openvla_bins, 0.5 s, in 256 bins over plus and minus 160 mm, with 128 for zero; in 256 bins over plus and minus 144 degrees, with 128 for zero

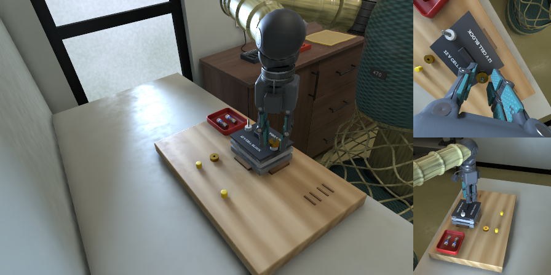R 158 -1 614, 11 80 59, 92 15 -37, 33. Camera 504, -11 -80 -60

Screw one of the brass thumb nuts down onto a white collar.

129 127 128 128 128 128 0
